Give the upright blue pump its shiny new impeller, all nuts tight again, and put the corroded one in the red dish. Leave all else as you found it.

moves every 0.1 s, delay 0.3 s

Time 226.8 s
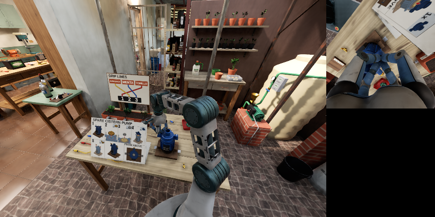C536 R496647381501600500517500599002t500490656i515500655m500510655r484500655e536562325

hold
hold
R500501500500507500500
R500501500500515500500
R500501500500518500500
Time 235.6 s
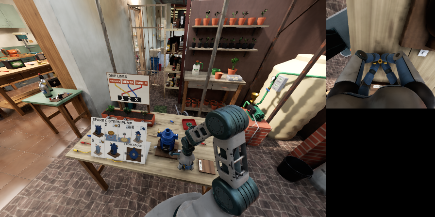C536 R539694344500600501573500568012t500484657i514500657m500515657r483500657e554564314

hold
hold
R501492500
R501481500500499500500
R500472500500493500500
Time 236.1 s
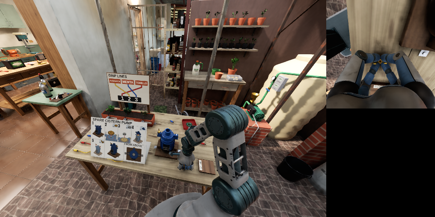C536 R540694344500600500573500568010t500485656i514500656m500515656r484500656e554564314

R499469501500487500500
R498469503500484500500
R498469504499482500500
R498469505499481500500
R498469506500481500500
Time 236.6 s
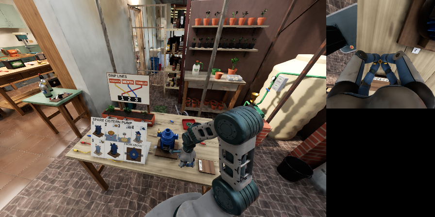C536 R540683344500600501566500575010t500485656i514500656m500515657r484500657e559560305

R497470507500481499500
R496470509500481499500
R495471511499481500500
R495471511499482500500
R495472513500482499500
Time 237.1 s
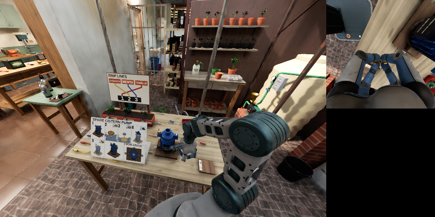C536 R538667347500600501537500593010t500485656i513500656m500515657r484500657e564557295

R494473515500481499500
R493475516500481500500
R492476518500481500500
R492477519500481500500
R491479521500482500500
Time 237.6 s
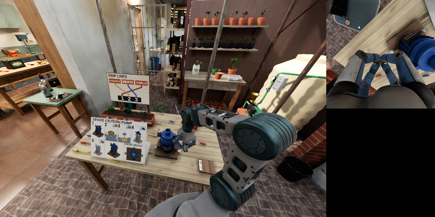C536 R536651353500600500503500600010t500485656i513500656m500515657r484500657e564557293

R490482523500482500500
R489485525500481499500
R489490526500482499500
R490496525500483500500
R492507520500487500500e494506519
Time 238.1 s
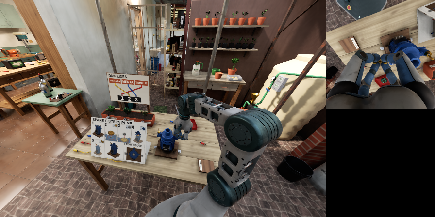C536 R531639364499600500469500595010t500485656i513500656m500515657r484500657e561557300

R495516512501492500500
R498518505501496500500
R499516501
R500510500
hold
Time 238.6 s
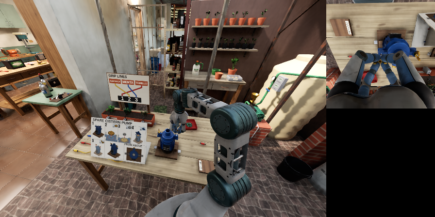C536 R527640375500600500445500583010t500485656i513500656m500515657r484500657e556560311

hold
hold
hold
R499500500
R498501500i490499495r513499493
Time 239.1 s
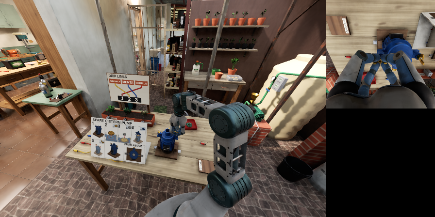C536 R527645375500600500443500582010t500485656i513500656m500515657r484500657e556561312

R499503500
R500504500
R500505500
R500505500
R500504500
R500504500
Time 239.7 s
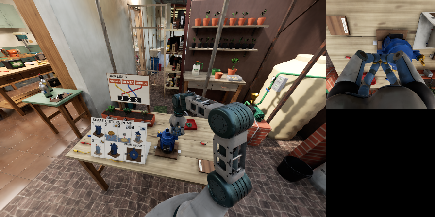C536 R526646375500600500444500583010t500485656i514500656m500515657r484500656e555561312

R500504500
R500500500
hold
hold
hold
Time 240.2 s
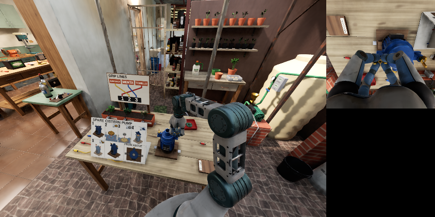C536 R526648375500600500444500583010t500485656i514500657m500514656r484500656e555561313

hold
hold
Ri491499495m501490495r511499494
Rt500503499i496500498m500495498r505500498
Rt500499500i501500500m500501500r499500500
Rt500497500i503500500m500503500r497500500
Rt500495500i505500500m500504500r496500500
Rt500486500i515500500m500514500r486500500
Rt500485500i517500500m500516500r485500500
Rt500489501i513500501m500513501r489500501
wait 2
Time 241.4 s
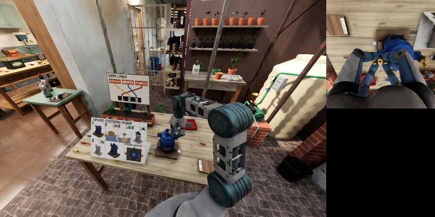C536 R526648375500600500444500583028t500476657i523500657m500523657r476500657e555561313

Rm500501500
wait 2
R507497504
R512495509
R508497511
R501499512
R500500513
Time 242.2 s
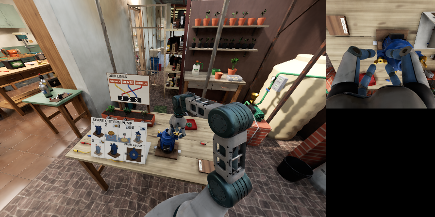C536 R527647376500600500444500583046t500468658i532500658m500533658r468500658e556561313

R503500513
R506500511
R509500508i496500499
R511500504i494500498
R513500501
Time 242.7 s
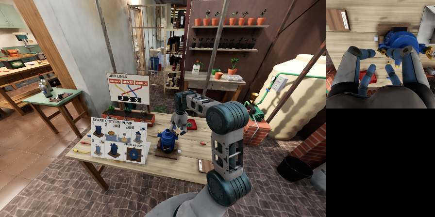C536 R530646382500600500443500582046t500468658i536500659m500533658r468500658e555562317

R513501497i492500497
R513501492i492500497
R510501488i493500498
R506500487
R502500486
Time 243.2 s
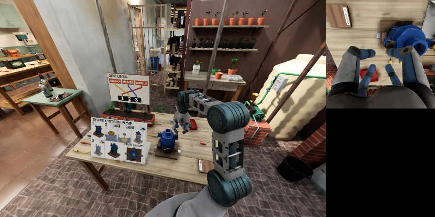C536 R535646384500600501444499583046t500468658i535500658m500533658r468500658e557562317

R498501486i502500501
R494501488i505500502
R491501491i507500503
R488501494i509500503
R486501497i510500504
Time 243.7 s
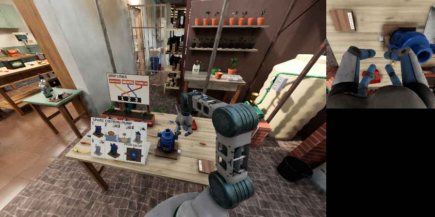C536 R537646378500600500444500583046t500468658i525500655m500533658r468500658e559561312

R486500502i511500504
R488500507i510500503
R491500510i508500502
R494500512
R498500513
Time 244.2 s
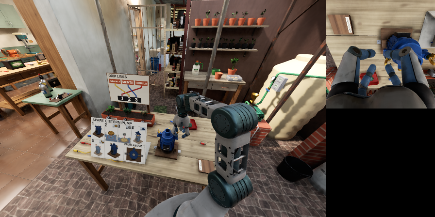C536 R532646376500600500443500582046t500468658i530500657m500533658r468500658e557560312

R502500513i499500499
R506500511i496500499
R509500509i494500498
R511500506i493500498
R513500502i491500498
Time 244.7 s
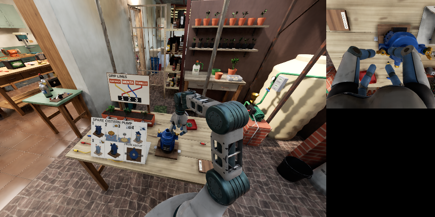C536 R530646382500600500443500582046t500468658i540500660m500533658r468500658e555562317

R513500498i490500497
R513501493i488500497
R511501488i490500497
R509501484i491500497
R504500486
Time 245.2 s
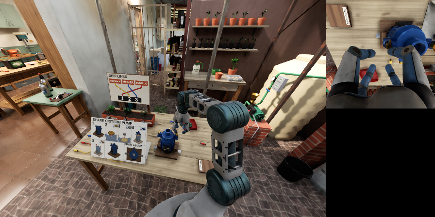C536 R535646384500600501444499583046t500468658i537500659m500533658r468500658e556562317

R499501487i499500500
R494501488i504500502
R491500490i506500503
R489500494i509500504
R487501497i510500504
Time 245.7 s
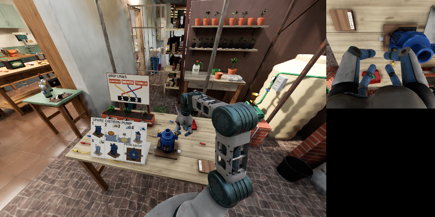C536 R537647379500600500444500583046t500468658i524500654m500533658r468500658e558561312

R487501501i512500504
R487501505i512500504
R490501510i511500503
R493500511
R496500508i504500500
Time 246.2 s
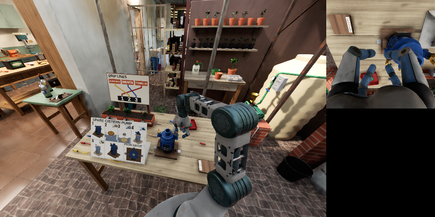C536 R532647376500600500443500582046t500468658i528500657m500533658r468500658e557560312

Ri500500499
Ri497500499
Ri496500499
R501499501i494500499
R502499506i493500498
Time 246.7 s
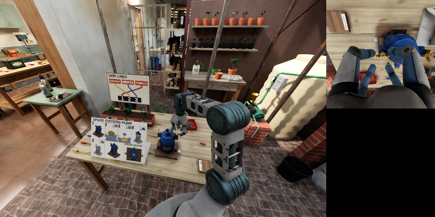C536 R529647379500600500443500582046t500468658i540500659m500533658r468500658e555561315

R503500510i492500498
R506500511i490500497
R508500509i489500497
R511500506i489500497
R512499503i489500497
R513499499i489500497e508503496
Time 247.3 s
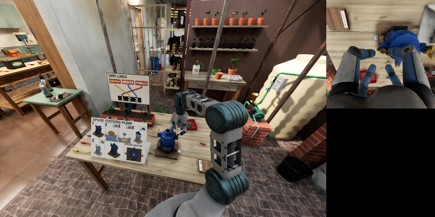C536 R530647382500600500443500582046t500468658i538500659m500533658r468500658e555562317

R513500494i490500497e508501493
R511500490
R506501489
R502501488i500500499
R500500487i503500501
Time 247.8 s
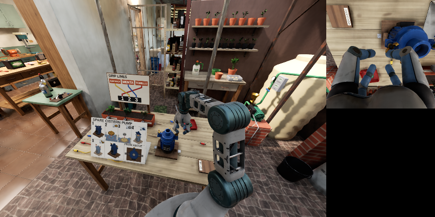C536 R536647383500600500444500583046t500468658i529500657m500533658r468500658e557562317

R495500488i505500502
R492501490i508500503
R489501493i510500504
R487501496i511500504
R487501501i513500504
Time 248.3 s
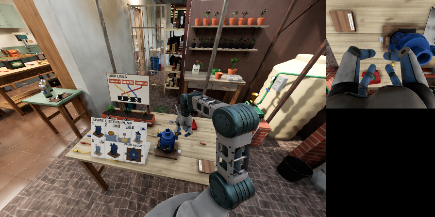C536 R537647377500600500444500583046t500468658i523500654m500533658r468500658e559561312

R487500505i513500504
R489500509i510500503
R492500511i507500502
R497500513
R501500513i500500499
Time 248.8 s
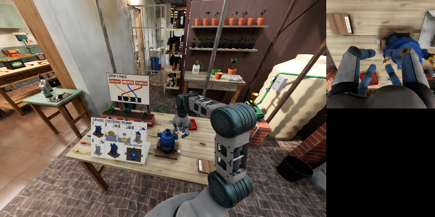C536 R531647376500600500443500582046t500468658i532500657m500533658r468500658e557561312

R505500512i496500499
R508500510i494500499
R510500507i492500498
R512500504i490500498
R513500499i489500497
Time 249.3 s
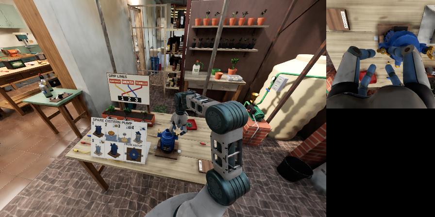C536 R530647382500600500443500582046t500468658i542500659m500533658r468500658e555562317

R513500495i487500497
R512501490i488500497
R510501486i489500497
R506500485
R500501486
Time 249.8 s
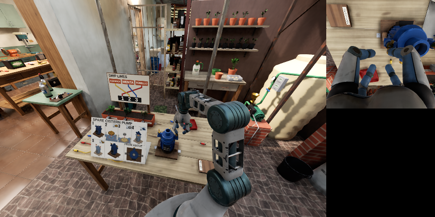C536 R535647384499600501444499583046t500468658i537500658m500533658r468500658e557562317

R495501488i502500501
R493500489i505500502
R490500492i508500503
R488500496i510500503
R487501500i512500504
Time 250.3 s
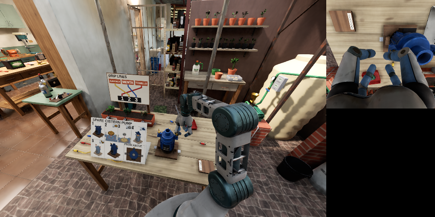C536 R537647378500600500444500583046t500468658i523500654m500533658r468500658e558561312

R487501504i513500504
R488501508i513500504
R490501510i511500503
R493501503i507500501
R495501495
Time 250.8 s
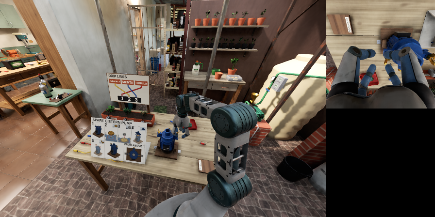C536 R531647376500600500443500582046t500468658i529500656m500533658r468500658e556560312

R495501492i497500499
R494500494i494500499
R495500497i494500499
hold
hold
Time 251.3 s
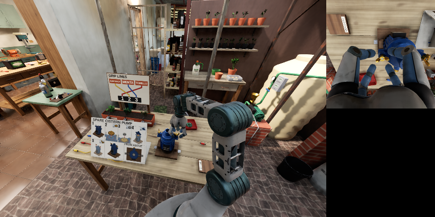C536 R528648376500600500444500583046t500468658i539500659m500533658r468500658e555560313

hold
Rt500506500i494500500m500495500r505500500
hold
Rt500506500i494500500m500495500r505500500
Rt500506500i494500500m500495500r505500500
Rt500506500i494500500m500495500r505500500
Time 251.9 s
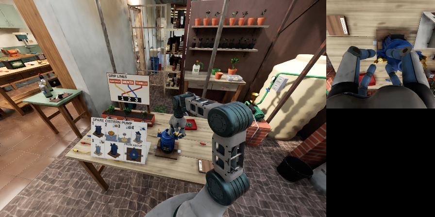C536 R527648375500600500444500583044t500469658i533500658m500532658r468500658e555560313

Rt500506500i494500500m500495500r505500500
Rt500506500i494500500m500495500r505500500
Rt500506500i494500500m500495500r505500500
Rt500506500i494500500m500495500r505500500
Rt500506500i494500500m500495500r505500500
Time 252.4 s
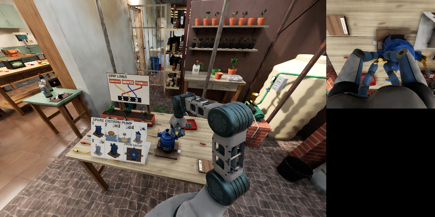C536 R527648375500600500444500583026t500479658i523500658m500524658r476500658e555560313

Rt500501499i499500499m500495500r505500500
Rm500495500r500500499
Rt500500499m500495500r500500499
Rt500502499i497500499m500499499r503500499
Rt500507497i490500496m500493496r510500496
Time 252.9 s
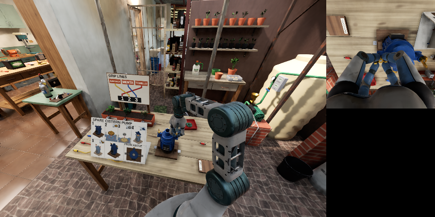C536 R527648375500600500443500583013t500485659i518500659m500517658r481500658e555560313

Rt500511495i484500493m500487492r517500493
Rt500513493i480500490m500482490r520500490
Ri483500491r517500491
R500500500500506500500
R500500500500517500500
R500500500500528500500
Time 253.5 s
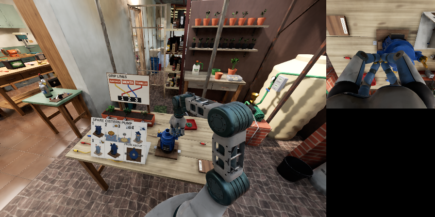C536 R527648375500600500443500582010t500486657i515500657m500514657r485500657e555560313

R500500500500535500500
R500500500500538500500e501502500
R500500500500538500500
R500500500500534500500
R500500500500527500500
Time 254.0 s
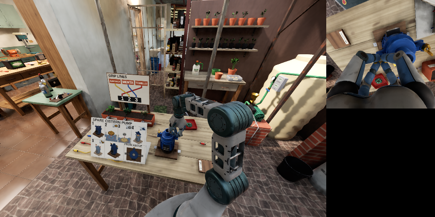C536 R527648375500600500477500597009t500486657i515500657m500514657r485500657e555560313

R500500500500496500500
hold
hold
hold
Ri486500492m500482490
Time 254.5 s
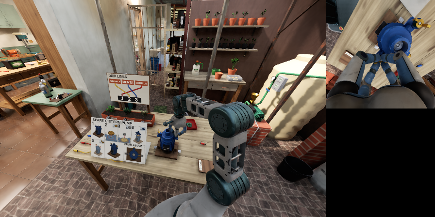C536 R527648375499600501519500598009t500487657i514500657m500514657r485500657e555560312

R500501500500501499500
R500501500500507499500
R500500500500513500500
R500501500500516500500
R500501500499517500500
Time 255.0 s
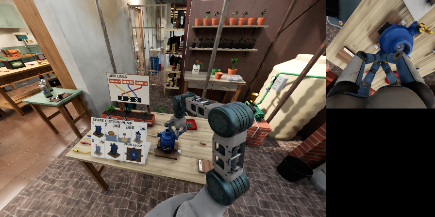C536 R527648375500600500514500599009t500487657i514500657m500514657r486500657e555560312

R500501500499518499500
R500500500500518499500
R500500500500518500500
R500501500500518500500
R500501500500517500500
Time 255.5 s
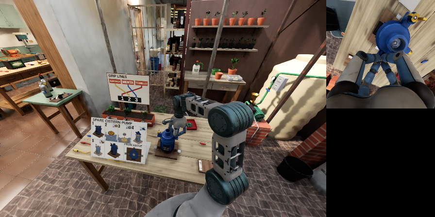C536 R527648375500600500540500592009t500487657i514500657m500514657r486500657e555560313

R500500500500516500500
R500500500500511500500
Rr515499492
hold
hold
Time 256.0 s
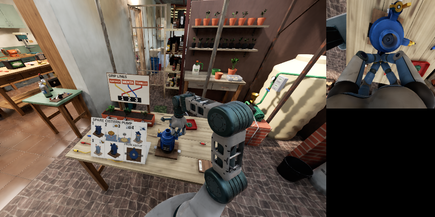C536 R527648375500600500567500575008t500487657i514500657m500514657r485500657e555560313

Rt500506497i492500496m500490495r508500496
Rt500501500i499500500m500499500r501500500
Rt500498500i502500500m500502500r498500500
Rt500497500i503500500m500503500r497500500
R500501500
hold
Ri501500500r499500500
Ri501500500
hold
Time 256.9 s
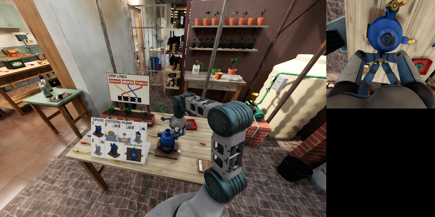C536 R527648375500600500569500572015t500483657i517500657m500517657r482500657e555560313

hold
R500491500t500489500i512500500m500511500r488500500
R500481500t500477500i527500499m500523500r473500499
R501472499502500501500t500469500i537500499m500534500r464500499
R503468497504500502500t500462500i539500500m500539500r462500500
R511465490507500505500t500461500i538500500m500541500r462500500
R518465484511500507500t500463500i538500500m500541499r461500500
R526467478513500508500t500472501i532500500m500534499r468500500
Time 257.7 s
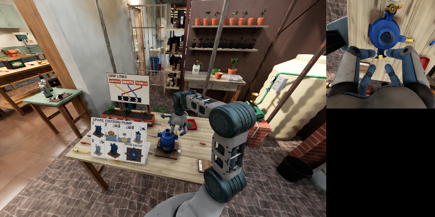C536 R527641375499600502569499572054t500463657i539500657m500536658r461500657e556559310

R529471476513500509500
R528476476512500508500t500489499
R526480478511500507500
R521485482509500506500
R517490486506500504500t500499500e505501471
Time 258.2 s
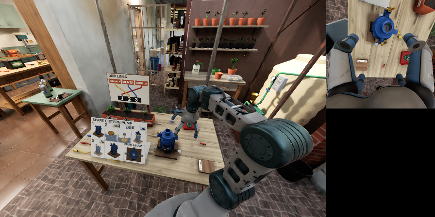C536 R537623367487597522570493571159t500412659i591500658m500590658r409500658e568556285

R509495492503500502500
hold
hold
hold
R501500500
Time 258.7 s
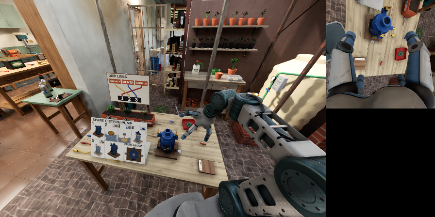C536 R546615359479591536571489570160t500406657i594500657m500594657r407500658e572558265

hold
hold
hold
hold
hold
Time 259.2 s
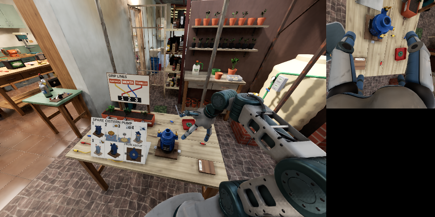C536 R547615359479591536571489570160t500406658i594500657m500594657r407500658e572558265

hold
hold
hold
hold
hold
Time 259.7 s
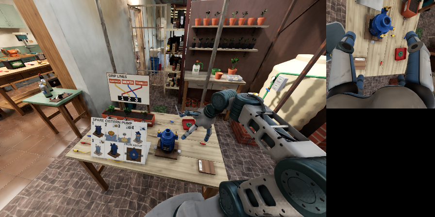C536 R547615359479591536571489570160t500406658i594500657m500594657r407500658e572558265

hold
hold
hold
hold
hold
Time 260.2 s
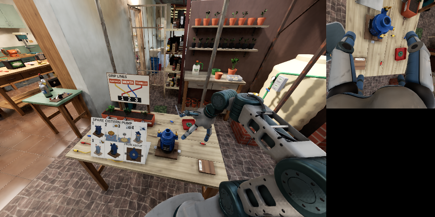C536 R547615359479591536571489570160t500406658i594500657m500594657r407500658e572558265

done
